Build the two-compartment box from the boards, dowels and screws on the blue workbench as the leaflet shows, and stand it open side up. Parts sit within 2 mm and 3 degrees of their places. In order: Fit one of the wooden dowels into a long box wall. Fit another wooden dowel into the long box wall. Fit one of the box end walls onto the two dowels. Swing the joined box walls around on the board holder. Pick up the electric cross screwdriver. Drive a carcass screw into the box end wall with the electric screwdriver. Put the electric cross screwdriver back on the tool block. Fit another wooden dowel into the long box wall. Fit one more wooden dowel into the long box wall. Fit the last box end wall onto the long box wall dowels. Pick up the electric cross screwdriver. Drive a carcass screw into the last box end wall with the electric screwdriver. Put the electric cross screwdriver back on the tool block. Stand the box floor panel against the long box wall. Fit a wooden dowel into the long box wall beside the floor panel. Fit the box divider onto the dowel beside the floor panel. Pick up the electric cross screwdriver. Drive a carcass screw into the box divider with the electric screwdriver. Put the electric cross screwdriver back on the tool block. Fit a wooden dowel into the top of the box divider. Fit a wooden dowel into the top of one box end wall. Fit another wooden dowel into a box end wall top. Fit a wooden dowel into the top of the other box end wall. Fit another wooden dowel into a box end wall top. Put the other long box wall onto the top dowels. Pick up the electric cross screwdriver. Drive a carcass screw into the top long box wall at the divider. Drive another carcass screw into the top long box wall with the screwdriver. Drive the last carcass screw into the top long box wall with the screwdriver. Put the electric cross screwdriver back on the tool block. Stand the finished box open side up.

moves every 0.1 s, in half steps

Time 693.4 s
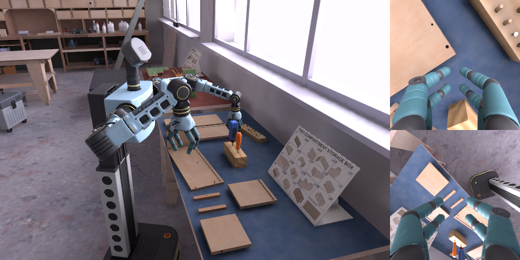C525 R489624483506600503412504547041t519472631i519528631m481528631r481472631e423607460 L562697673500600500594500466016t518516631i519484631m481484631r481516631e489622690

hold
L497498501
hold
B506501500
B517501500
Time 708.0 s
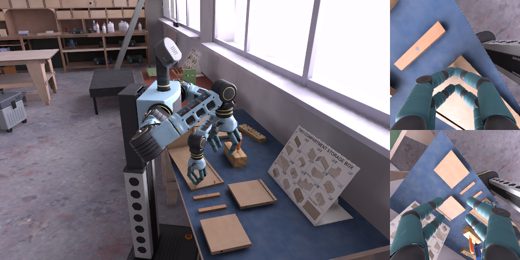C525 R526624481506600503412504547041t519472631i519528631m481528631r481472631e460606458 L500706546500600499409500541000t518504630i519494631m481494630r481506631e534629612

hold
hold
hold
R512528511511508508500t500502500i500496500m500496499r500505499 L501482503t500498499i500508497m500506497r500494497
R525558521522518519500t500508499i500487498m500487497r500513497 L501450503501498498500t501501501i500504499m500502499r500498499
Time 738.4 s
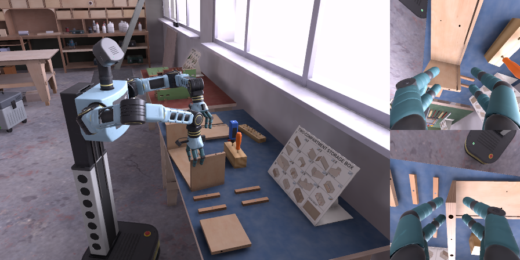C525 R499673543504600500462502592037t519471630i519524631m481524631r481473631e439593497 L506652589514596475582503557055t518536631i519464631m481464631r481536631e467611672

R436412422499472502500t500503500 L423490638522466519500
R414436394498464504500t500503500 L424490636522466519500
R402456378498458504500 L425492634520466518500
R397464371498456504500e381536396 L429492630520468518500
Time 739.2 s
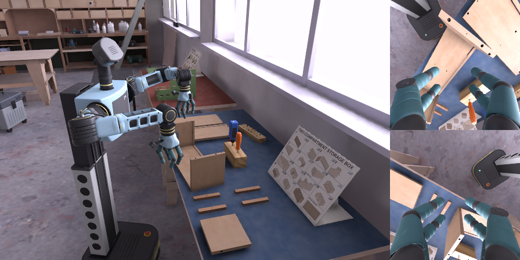C525 R470655507503600501427502568036t519474630i519526631m481525631r481474631e403601468 L485649630503600497557501582056t518536631i519464631m481464631r481536631e449610699

R407472383497460505500 L481498535506492506500
R419476399497464505500
R435482423497472505500
R452486442495480504500
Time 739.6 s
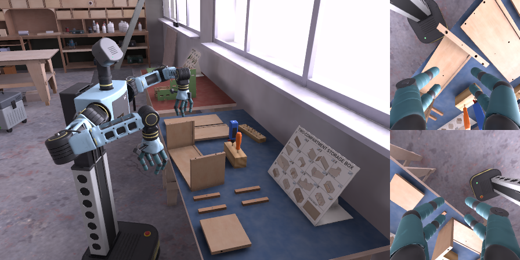C525 R457651490502600501414501551036t519474630i519526631m481525631r481474631e386614463 L483649634501600499554500584056t518536631i519464631m481464631r481536631e447611701

R471492466
hold
R493498496499498502500
hold
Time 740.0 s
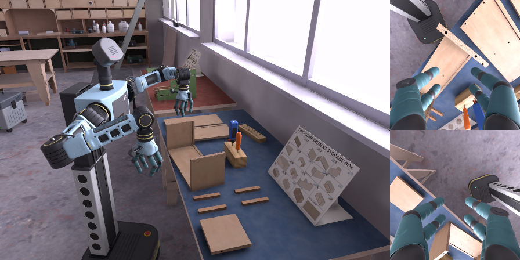C525 R453650486501600500412501547036t519474630i519526631m481525631r481474631e383616463 L483649634501600499554500584056t518536631i519464631m481464631r481536631e447611701

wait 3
L497498501
hold
hold
B502500500
B508500500
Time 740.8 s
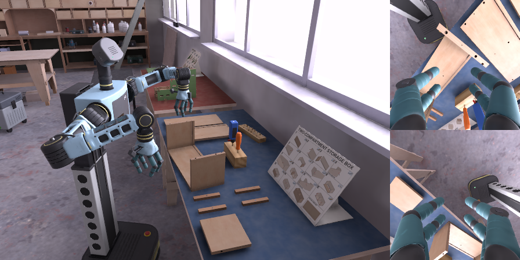C525 R453650486500600500412500547036t519474630i519526631m481525631r481474631e383616463 L483649634501600499554500584056t518536631i519464631m481464631r481536631e447610701

B518500500
B527501500
B536501500
B543501501
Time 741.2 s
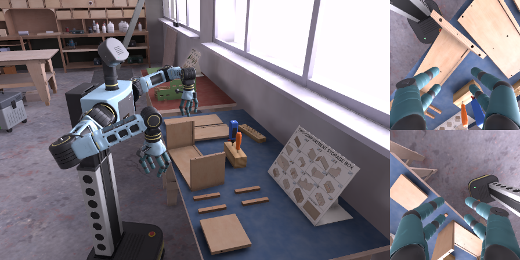C525 R461650485501600500412500547036t519474630i519526631m481525631r481474631e393616462 L490649633501600499554500584056t518536631i519464631m481464631r481536631e457610699

B549501501
B553501500
B557501500
B558501501
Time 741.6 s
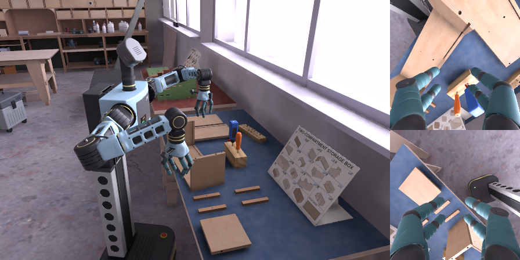C525 R485650482500600500412500547036t519474630i519526631m481525631r481474631e415616459 L514649630501600499554500584056t518536631i519464631m481464631r481536631e479610697

B558501501
B556501500
B552501500
B547501500
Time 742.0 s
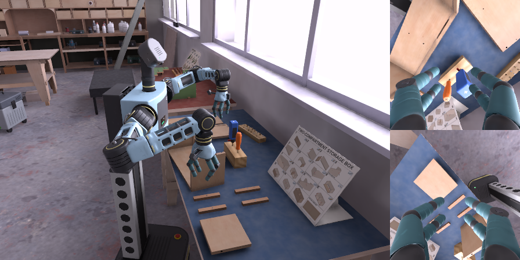C525 R509650479500600500412500547036t519474630i519526631m481525631r481474631e438617457 L538649628501600499554500584056t518536631i519464631m481464631r481536631e502610694

B541500501
B533500501
B524500500
B515501500
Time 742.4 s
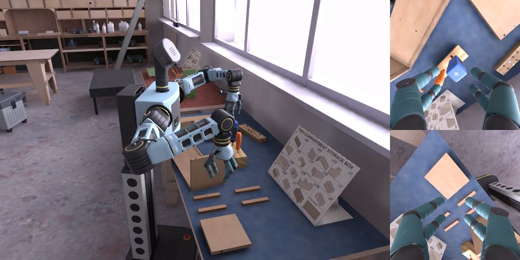C525 R523650477500600500412500547036t519474630i519526631m481525631r481474631e453617455 L551649626501600499554500584056t518536631i519464631m481464631r481536631e516610693

hold
hold
hold
hold
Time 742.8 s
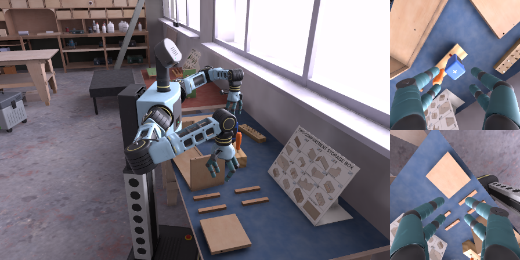C525 R524649478501600500412500547036t519474630i519526631m481525631r481474631e454617455 L553649626501600499554500584056t518536631i519464631m481464631r481536631e517610693

hold
hold
hold
L496498503
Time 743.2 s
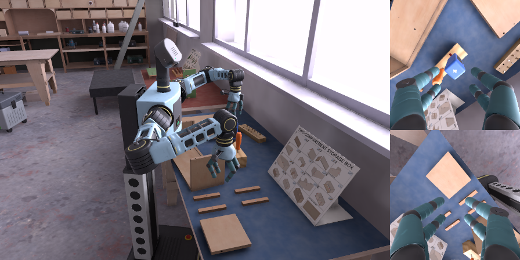C525 R525650477500600500412500547036t519474630i519526631m481525631r481474631e455616455 L554649626501600500554500584056t518536631i519464631m481464631r481536631e517610692

hold
hold
hold
L499502502
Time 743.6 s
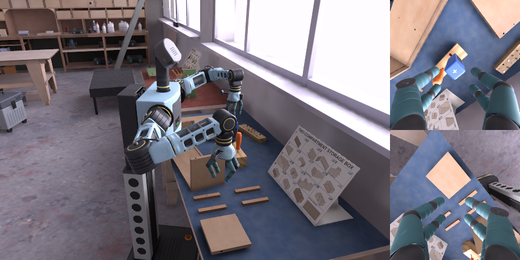C525 R524650477500600500412500547036t519474630i519526631m481525631r481474631e455616455 L553649626501600499554500584056t518536631i519464631m481464631r481536631e517610692

L500510500
L498520499
L499524497502498501500
L499522497
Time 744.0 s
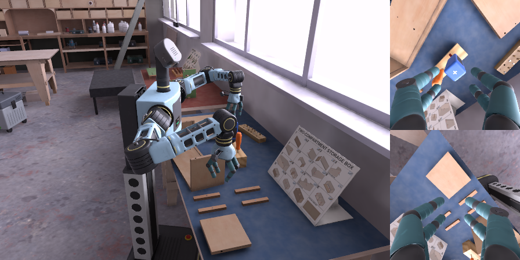C525 R524650477500600500412500547036t519474630i519526631m481525631r481474631e454616455 L554652626500600500553500584056t518536631i519464631m481464631r481536631e518611692

L501514498
hold
hold
hold
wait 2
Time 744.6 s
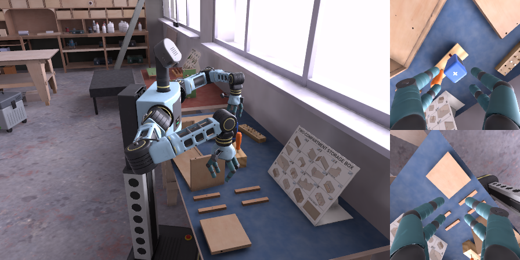C525 R525650477500600500412500547036t519474630i519526631m481525631r481474631e454616455 L554653625500600500553500585056t518536631i519464631m481464631r481536631e518612692

hold
L496522503500504500500
L496544503500506500500
L496564503
L497568501498504499500
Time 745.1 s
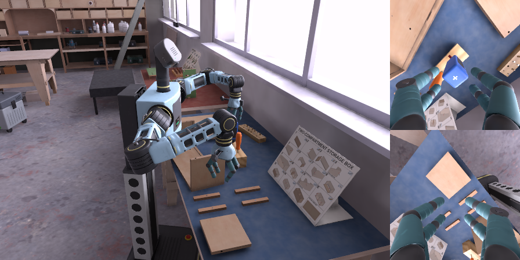C525 R525650477500600500412500547036t519474630i519526631m481525631r481474631e454616455 L554659625500600500555500584056t518536631i519464631m481464631r481536631e518614693

L497568501
L497568501
L497568501
L497566501
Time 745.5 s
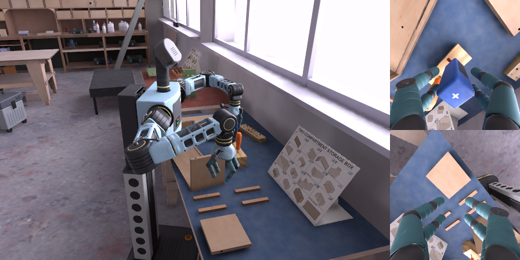C525 R525650477500600500412500547036t519474630i519526631m481525631r481474631e454616455 L554670625500600500556500583056t518536631i519464631m481464631r481536631e517618693

L499558502
L498546504
L499530502
hold
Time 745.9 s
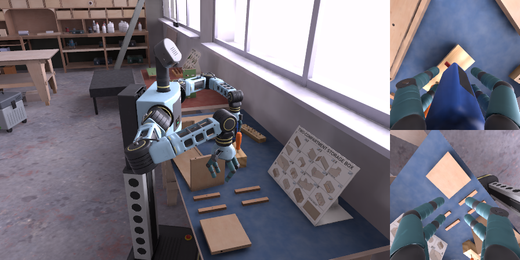C525 R525650477500600500412500547036t519474630i519526631m481525631r481474631e454616455 L554679625500600500556500583056t518536631i519464631m481464631r481536631e517620693

L497504501
hold
hold
hold
Lt500495500i500505500m500505500r500495500
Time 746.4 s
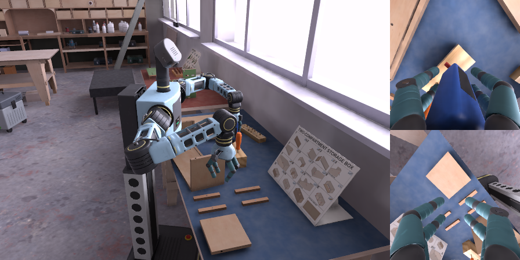C525 R525650477500600500412500547036t519474630i519526631m481525631r481474631e454616455 L554680625500600500556500583055t518536631i519464631m481464631r481536631e517621693

hold
Lt500495500i500505500m500505500r500495500
Lt500495500i500505500m500505500r500495500
Lt500495500i500505500m500505500r500495500
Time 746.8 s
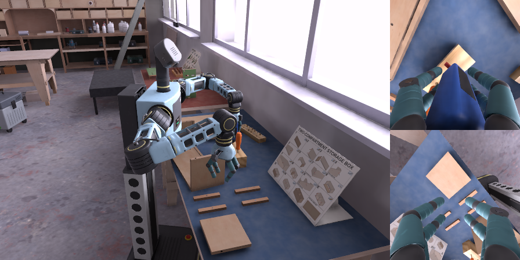C525 R525650477500600500412500547036t519474630i519526631m481525631r481474631e454616455 L554680625500600500556500583043t518529631i519470631m481470631r481530631e517621693

Lt500495500i500505500m500505500r500495500
Lt500495500i500505500m500505500r500495500
Lt500495500i500506500m500505500r500495500
Lt500495500i500506500m500506500r500495500
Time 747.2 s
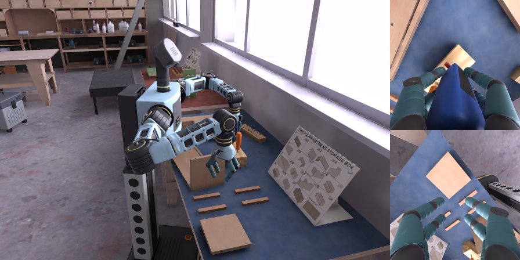C525 R525650477500600500412500547036t519474630i519526631m481525631r481474631e454616455 L554680625500600500556500583032t518524631i519475631m481475631r481525631e517621693

Lt500495500i500506500m500505500r500495500
Lt500495500i500506500m500506500r500495500
Lt501500500i500506500m500501500r500499500
Lt500491497i500515495m500516495r500485495
Lt500473486i500539476m500541476r500460476
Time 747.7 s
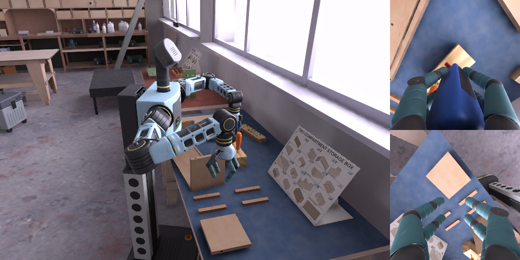C525 R525650477500600500412500547036t519474630i519526631m481525631r481474631e454616455 L554680625500600500556500583022t519519631i519481632m481479632r481521631e517620693

Lt500461472i500551451m500553451r500446451
Lt500460468i500552443m500553443r500446443
Lt499462471i500551444m500552444r500447444
Lt498463472m500552445
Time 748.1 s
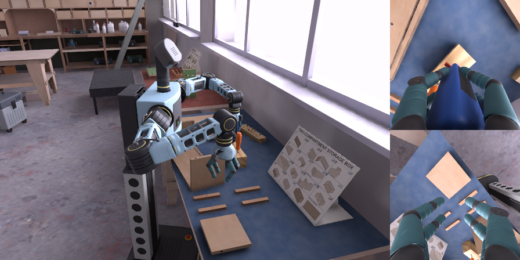C525 R525650477500600500412500547036t519474630i519526631m481525631r481474631e454616455 L554680625500600499556500583015t520515628i519484630m481483630r481518630e517621693

Lt498463473r500448445
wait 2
L499470502
L499444502
L498420504e502470496
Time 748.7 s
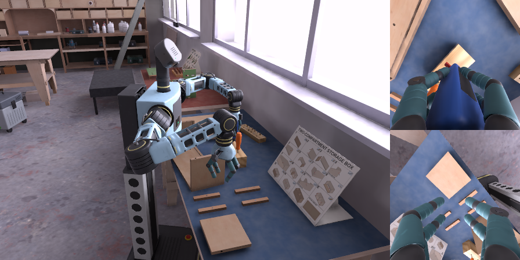C525 R525650477500600500412500547036t519474630i519526631m481525631r481474631e454616455 L554677625500600499556500583015t520515628i519484630m481483630r481518630e517620693

L496410503
L497402501
L502400505
L519414528502492501500
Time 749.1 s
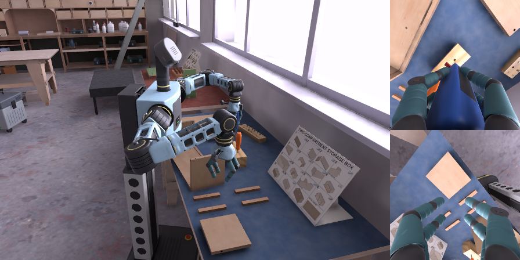C525 R525650477500600500412500547036t519474630i519526631m481525631r481474631e454616455 L554664625501600499556500583015t520515628i519484630m481483630r481518630e517615693

L541438559502486501500
L565474590500478500500
L581502610500472500500
L588520623500468500500
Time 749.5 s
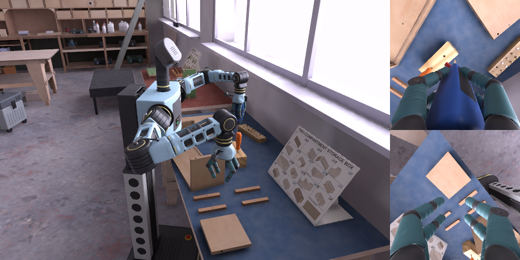C525 R525650477500600500412500547036t519474630i519526631m481525631r481474631e454616455 L563655637500600499547501588015t520515628i519484630m481483630r481518630e514614695

L590526627503468499500
L590528627503468499500
L589528626504468497500
L588528623502468496500
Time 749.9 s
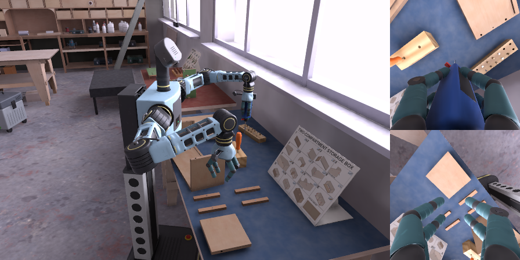C525 R525650478500600500412500547036t519474630i519526631m481525631r481474631e454616455 L576659655499600499532501595015t520515628i519484630m481483630r481518630e513615696

L586528622502470496500e524500481
L578526611502472496500
L568520596504476497500
L553514574504480497500t498463474i501551444m501552444
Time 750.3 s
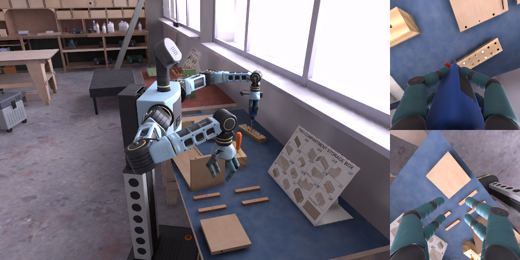C525 R525650478500600500412500547036t519474630i519526631m481525631r481474631e454616455 L592664676499600499514501599015t520515628i519484630m481483630r481518630e517616693

L538510552504486497500
L520504529
L508500514
hold
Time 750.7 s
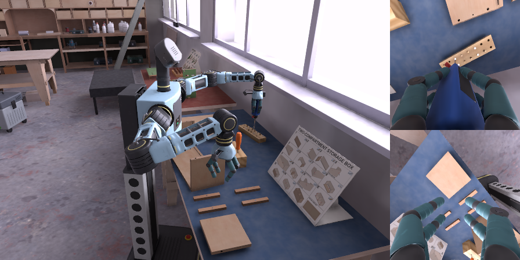C525 R525650478500600500412500547036t519474630i519526631m481525631r481474631e454616455 L597666683500600500508500600015t520515628i519484630m481482630r481518630e520616690

hold
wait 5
L496496498i501551443m501552444r501448444
hold
hold
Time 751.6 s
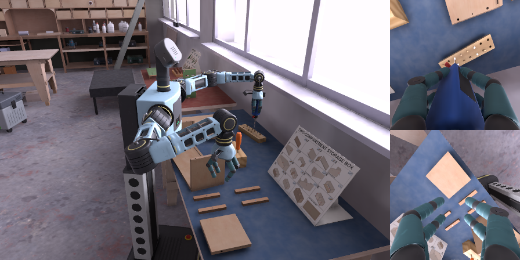C525 R525650478500600500412500547036t519474630i519526631m481525631r481474631e454616455 L597666683500600501508499600015t520515628i519484630m481482630r481518630e520616690

L495508497500498500500
L495520497498498499500
L495526497
L495522497t498464475i501551443m501552444r501448444
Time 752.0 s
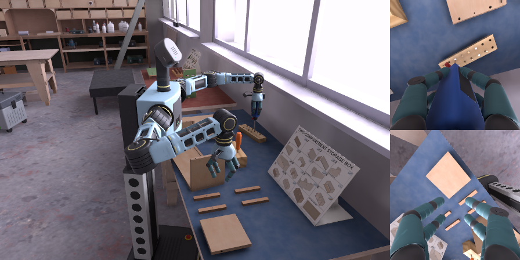C525 R525650478500600500412500547036t519474630i519526631m481525631r481474631e454616455 L597669682500600500507500600015t520515628i519484630m481482630r481518630e520617691

L496514498
L496510500
L497508501
L497506501
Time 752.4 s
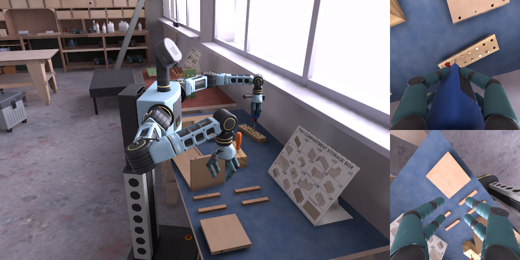C525 R525650478500600500412500547036t519474630i519526631m481525631r481474631e454616455 L597672682501600500507500600015t519515628i519484630m481482630r481518630e520618691

L498504499i501551443m501552444r501448444
Li501551443m501552444r501448444
L497504501i501551443m501552443r501448444
L497504501i501551443m501552444r501448445
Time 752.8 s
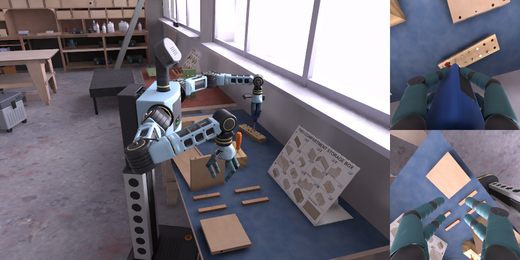C525 R524650477500600500412500547036t519474630i519526631m481525631r481474631e454616455 L597672682501600500507500600015t519515628i519484630m481482630r481518630e520618691

Li501551443m501552444r501448445
L498500499i501551443m501552443r501448444
Li501551443m501552444r501448445
L497498501i501551443m501552444r501448445
